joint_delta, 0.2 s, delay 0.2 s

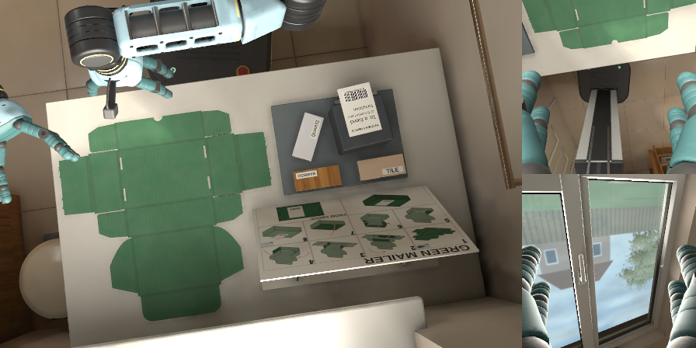R joints 72 69 -81 111 -18 -8 10, 617 -179 1216, 82 56 -7, -56 83 0, 112, tips 19 -66 131, 19 66 131, -19 66 131, -19 -66 131. L joints 99 8 -84 83 -82 99 -14, 444 -41 1172, 0 0 -100, 0 -100 0, 112, tips 19 66 131, 19 -66 131, -19 -66 131, -19 66 131. Torso joints 811. Base. Camera 712 197 2134, -12 0 -99, -3 100 0

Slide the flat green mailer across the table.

R252371729447874157049500t500500500i500500500m500500500r500500500 L499500499501500499501500 B500500500
